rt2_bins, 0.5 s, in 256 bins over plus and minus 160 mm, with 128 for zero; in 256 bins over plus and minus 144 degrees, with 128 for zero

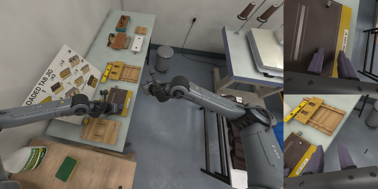R 554 -6 969, 61 36 -71, 51 -86 0, 34. L 439 162 860, 37 -34 -87, -18 -94 29, 34. Base. Camera 220 2 1550, 41 2 -91, 4 -100 0

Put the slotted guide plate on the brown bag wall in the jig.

0 128 128 128 128 128 128 163 139 135 154 129 126 128 156 128 128 128
